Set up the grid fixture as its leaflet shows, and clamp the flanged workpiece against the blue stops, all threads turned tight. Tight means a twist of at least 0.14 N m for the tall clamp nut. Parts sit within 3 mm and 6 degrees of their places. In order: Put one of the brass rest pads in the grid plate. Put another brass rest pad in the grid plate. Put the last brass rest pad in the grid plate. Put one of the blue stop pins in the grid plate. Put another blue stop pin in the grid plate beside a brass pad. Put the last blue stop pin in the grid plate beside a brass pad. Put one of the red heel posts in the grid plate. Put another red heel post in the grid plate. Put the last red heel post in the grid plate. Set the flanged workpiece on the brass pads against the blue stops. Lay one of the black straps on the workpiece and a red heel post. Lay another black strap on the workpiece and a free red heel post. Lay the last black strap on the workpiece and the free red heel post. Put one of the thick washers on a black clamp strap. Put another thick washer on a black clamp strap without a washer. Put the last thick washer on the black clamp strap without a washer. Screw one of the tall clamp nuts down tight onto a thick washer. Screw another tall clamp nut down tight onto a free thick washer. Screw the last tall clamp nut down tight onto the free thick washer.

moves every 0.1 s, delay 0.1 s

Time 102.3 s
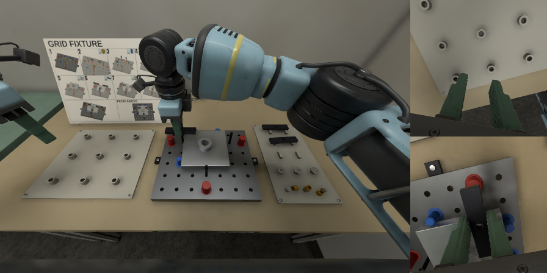C548 R480575328500600500502500600022e551530300 L408557306500600500587500450029e361528251 E500548

R500513500
R500512500
R501510500
hold
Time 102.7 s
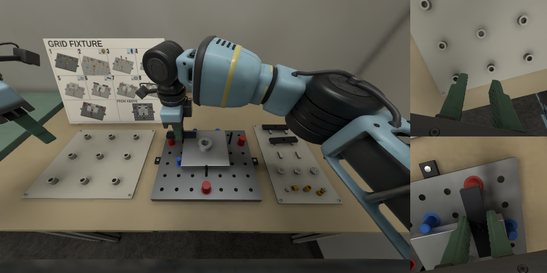C548 R480580328500600500502500600022e552533300 L408557306500600500587500450029e361528251 E500548

R500501500
hold
hold
R500501500500500500510
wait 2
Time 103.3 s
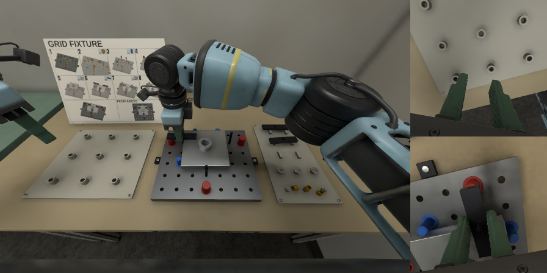C548 R481581328500600500502500600026e552534300 L408557306500600500587500450029e361528251 E500548

hold
R500493500
R500481500
R509475500500499500504
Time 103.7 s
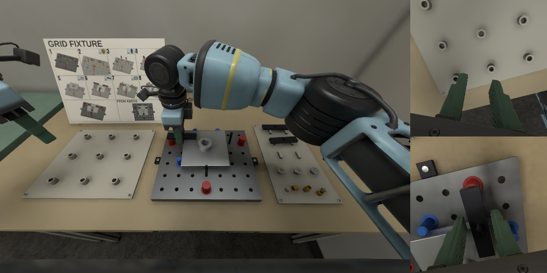C548 R481580328500600500502500600032e552533300 L408557306500600500587500450029e361528251 E500548

R527478501e526485501
R543486502500499500500
R551494503
R554499502500498500500
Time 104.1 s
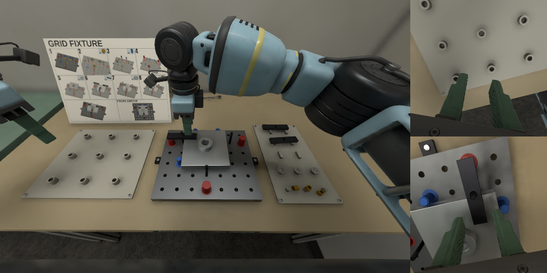C548 R491571329500600500501500600036e562528300 L409557306500600500587500450029e361528251 E500548

R556500502
R556500502499499499500e548501491
R555500502499498499500
R555500503
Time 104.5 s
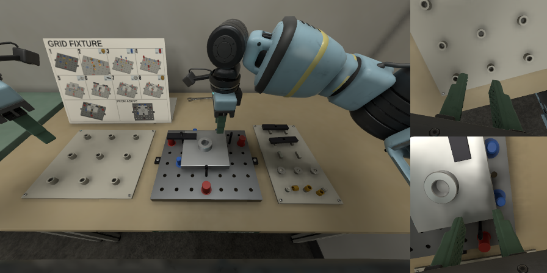C548 R518571330500600500498500600036e589530296 L408557306500600500587500450029e361528251 E500548

R556500503500499500500
R555500502500499500500
R555500502499498500500e540501478
R555500503e538500476
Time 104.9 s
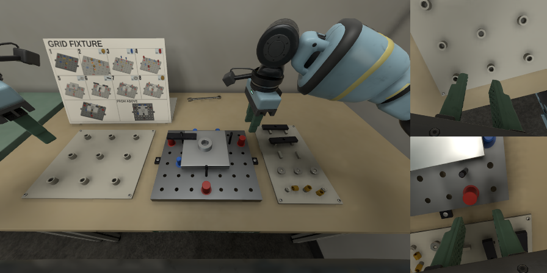C548 R539571330500600500497500600036e603532290 L408557306500600500587500450029e361528251 E500548

R555500503500499500500e534503476
R553502502500498499500e531505476
R551506502e527505477
R539512502500499500500e520506481 Le500498499
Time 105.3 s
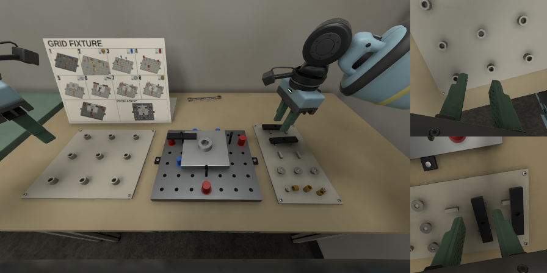C548 R562571331500600500494500600036e618532280 L408557306500600500587500450029e361528251 E500548

R522517502
R509517500
R503510500
hold
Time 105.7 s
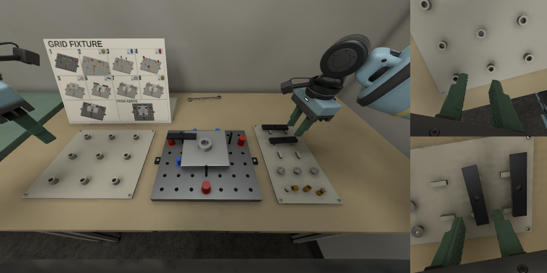C548 R574578332500600500493500600036e624536274 L408557306500600500587500450029e361528251 E500548

hold
hold
R495509499
R490518499
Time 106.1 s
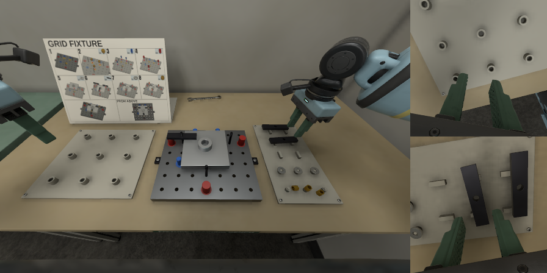C548 R574578332500600500493500600036e624536274 L408557306500600500587500450029e361528251 E500548

R490522499
R493520499
R496516499
R499513500
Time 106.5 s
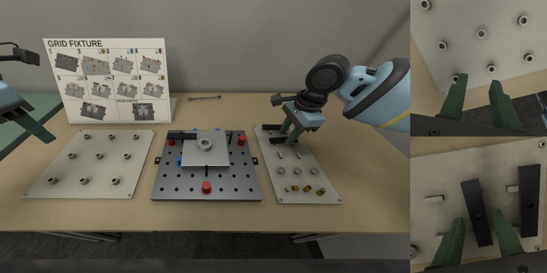C548 R570587331500600500493500600036e623540275 L408557306500600500587500450029e361528251 E500548

R500508500
hold
hold
hold
R500500500500500500475
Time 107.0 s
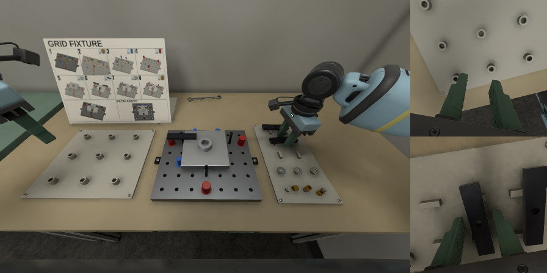C548 R570590331500600500493500600036e623541275 L408557306500600500587500450029e361528251 E500548

hold
hold
hold
R500495500
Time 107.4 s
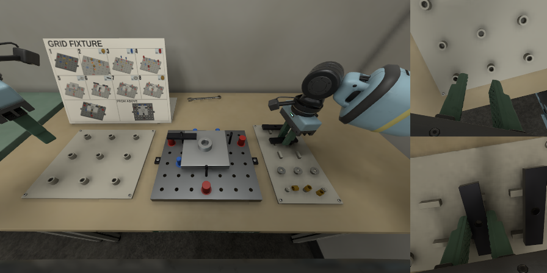C548 R570590331500600500493500600022e623541275 L408557306500600500587500450029e361528251 E500548

R500487500
R500478500
R500471500e498486502
R497465500e496481503
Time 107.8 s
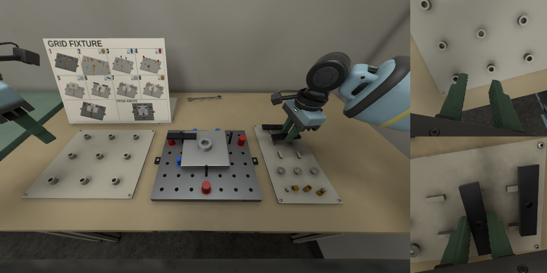C548 R570583331500600500493500600022e623539276 L408557306500600500587500450029e361528251 E500548

R491462500
R479468499500501499500
R464483497499502499500
R453493496500503500500
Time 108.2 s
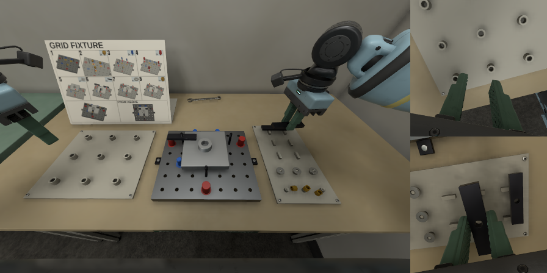C548 R564571331500600500494500600022e619534279 L408558306500600500587500450029e361528251 E500548

R449498495500503500500e472496521
R448500495500503500500e467494522
R448499496500503500500e466494520
R450499496
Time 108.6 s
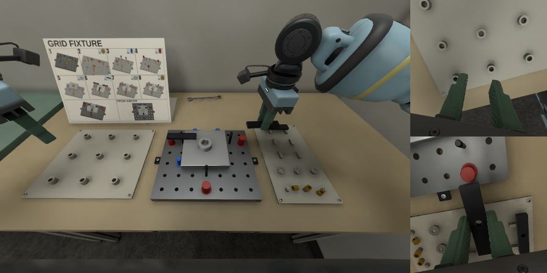C548 R542569329501600500499500600022e607530288 L408557306500600500587500450029e361528251 E500548

R453502496500502501500
R462506496500502501500
R475510497
R488510499500501500500
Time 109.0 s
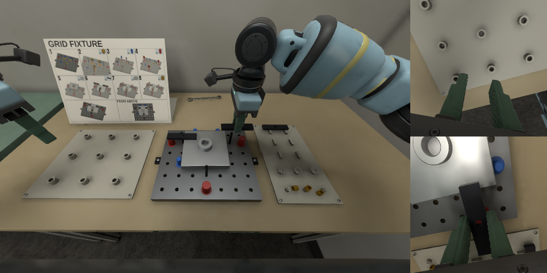C548 R523571328500600500501500600022e593530295 L408557306500600500587500450029e361528251 E500548

hold
R500500500
hold
hold
R500503501
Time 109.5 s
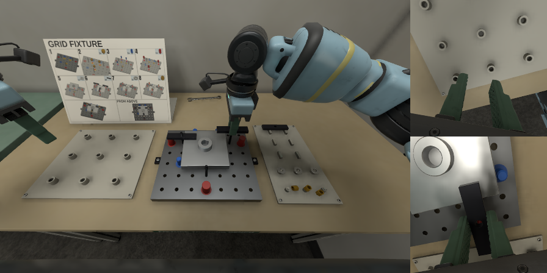C548 R522573328500600500502500600022e590531296 L408557306500600500587500450029e361528251 E500548

R500506501
R500507501
R500507500
R500510500
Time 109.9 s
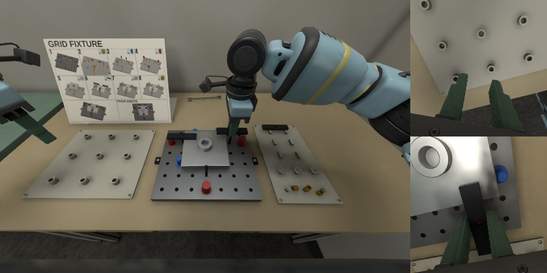C548 R521575328500600500502500600022e590532296 L408557306500600500587500450029e361528251 E500548

R500513500
R501512500
R500509500
R500505500
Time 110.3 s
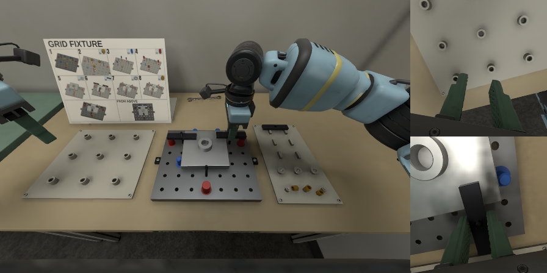C548 R522580328500600500502500600022e591535296 L408557306500600500587500450029e361528251 E500548

hold
hold
R500500500500500500510
hold
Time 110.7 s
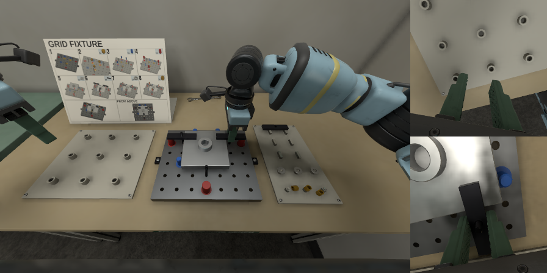C548 R522581328500600500502500600022e591536296 L408557306500600500587500450029e361528251 E500548

hold
hold
R500494500e499492500
R500482500
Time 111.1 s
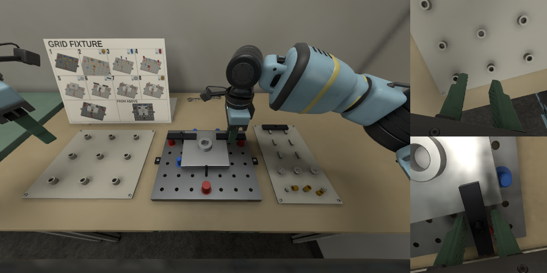C548 R522581328500600500502500600032e591536296 L408557306500600500587500450029e361528251 E500548

R508475503500500500504
R522478509
R537485515500500500500
R545494518
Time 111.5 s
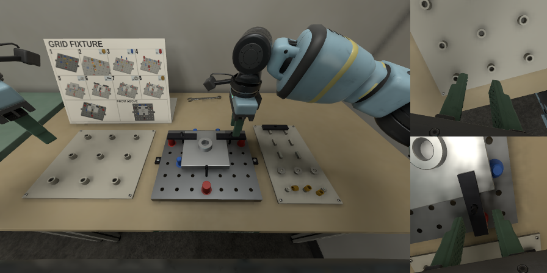C548 R526573330500600500502500600036e594531295 L409557306500600500587500450029e361528251 E500548

R549499520
R550501520e525501487
R550500520e524499486
R550500520e519498488
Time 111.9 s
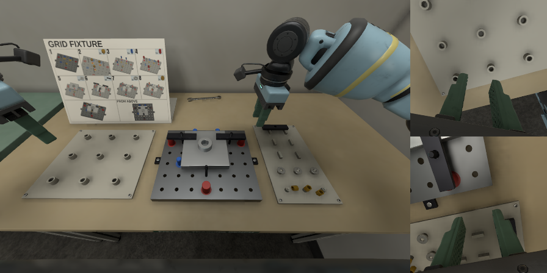C548 R546571338500600500502500600036e604532290 L408557306500600500587500450029e361528251 E500548

R547502519
R545506519
R535515514
R519517508
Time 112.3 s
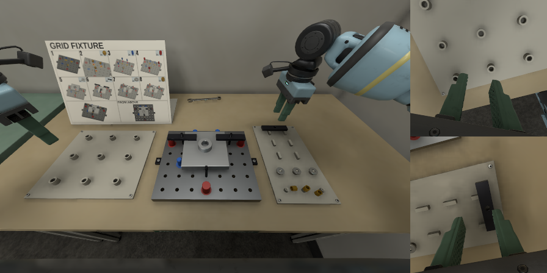C548 R567574346500600499502501600036e612533285 L408559306500600500587500450029e361528251 E500548

R507516502
R502509500
hold
R499500500
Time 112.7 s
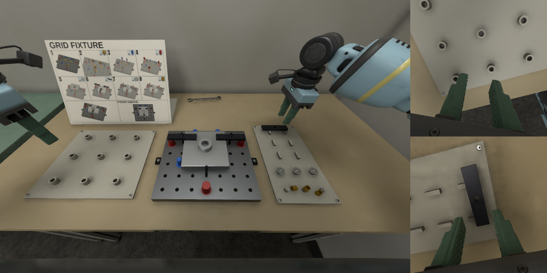C548 R572579348500600500502500600036e614536284 L408558306500600500587500450029e361528251 E500548

hold
hold
R496509500
R491518500
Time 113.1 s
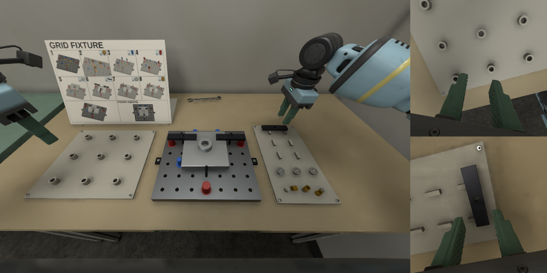C548 R572579348500600500502500600036e613536284 L408558306500600500587500450029e361528251 E500548

R491522500
R493520500
R496517499
R498513500
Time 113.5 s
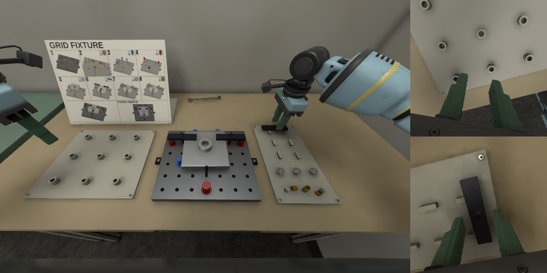C548 R569588348500600500502500600036e612540285 L408558306500600500587500450029e361528251 E500548

R500508500
hold
hold
hold
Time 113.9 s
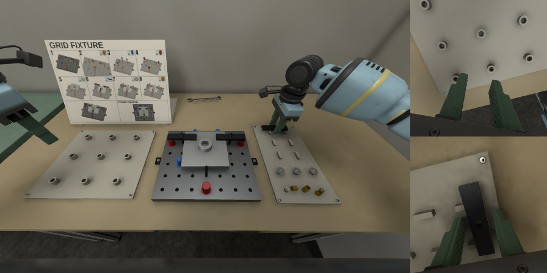C548 R569591348500600500502500600036e612542285 L408558306500600500587500450029e361528251 E500548

R500499500500500500475
hold
hold
hold
R500496500
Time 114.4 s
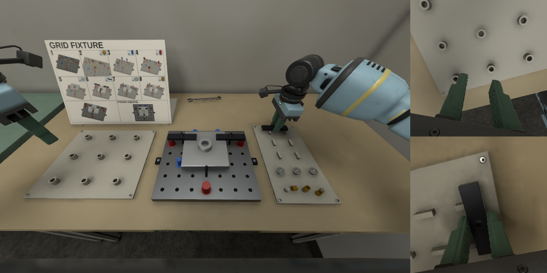C548 R569591348500600500502500600022e612542285 L408558306500600500587500450029e361528251 E500548

R500487501
R500477501
R499470500
R497465498500501500500e497482502
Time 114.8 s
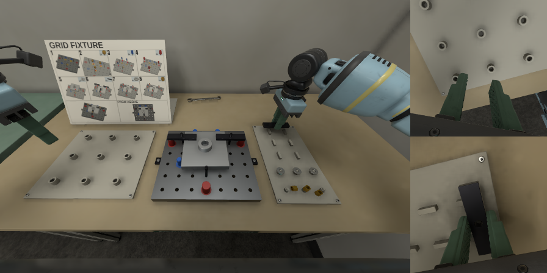C548 R569586348500600500502500600022e612540285 L408558306500600500587500450029e361528251 E500548

R493462495500503500500e498480500
R483468487500510500500
R470482477500521500500
R461493471500528499500
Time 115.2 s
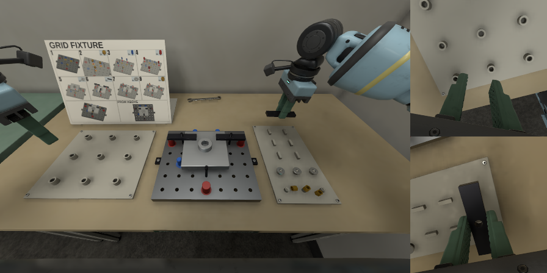C548 R565572345500600500509500600022e611533286 L408558306500600500587500450029e361528251 E500548

R458498468499529500500
R458500468499528500500e490496506
R458500468499528500500
R458500468500529500500
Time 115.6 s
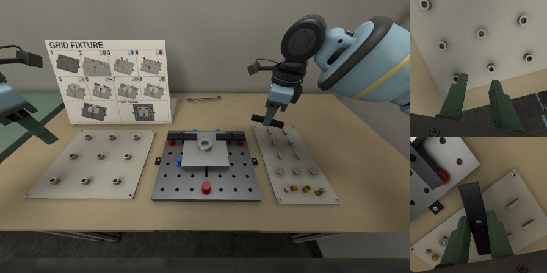C548 R548570333501600500549500587022e608532288 L408558306500600500587500450029e361528251 E500548

R458500468500529500500
R458499468500529500500
R458499468500529501500
R458500469500529501500e472492511
